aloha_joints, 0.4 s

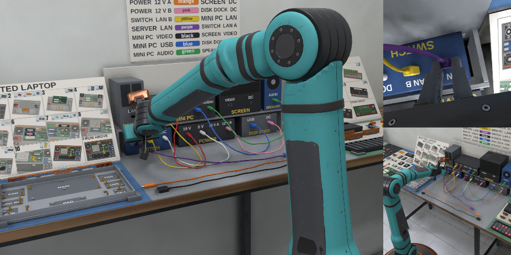R joints -13 1 116 -68 15 76, 802 122 57, 85 -4 -53, 5 100 0, 14. Camera -426 499 415, 88 -42 -24, -44 -90 -4
[-0.235, 0.017, 2.022, -1.180, 0.263, 1.318, 0.13]

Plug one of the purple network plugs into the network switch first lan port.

[-0.231, 0.030, 2.008, -1.186, 0.258, 1.321, 0.00]
